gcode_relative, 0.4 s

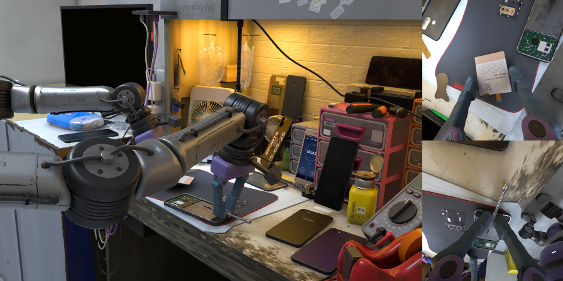R 666 -281 24, -2 22 -98, -100 -9 0, 6. L 692 -59 33, 31 -35 -88, -74 -67 0, 62. Camera 111 -882 386, 63 73 -26, 76 -65 2

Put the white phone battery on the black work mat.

T1 G91 G1 X0.0 Y0.0 Z0.0 A0.0 B0.0 C0.0 S0.0
T2 G91 G1 X0.1 Y-0.3 Z-8.6 A0.0 B0.0 C0.0 S57.4
